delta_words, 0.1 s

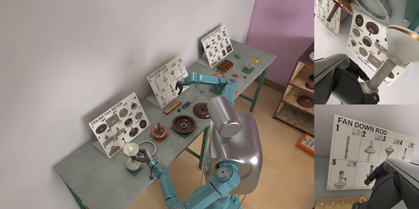R 115 1293 1459, -31 94 -13, -25 5 97, 31, tips 15 15 124, 15 78 126, 6 44 75. L -202 1307 895, -98 -18 12, -11 -5 -99, 17, tips 16 -25 124, 15 -69 125, 6 -45 62. Base. Camera 1488, -3 70 71, 100 4 0

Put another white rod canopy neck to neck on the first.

R right 0 close 1t500500500i500500500m500500500 L right 1 down 25 away 1 close 15t501482495i503517495m500500500 B500500500
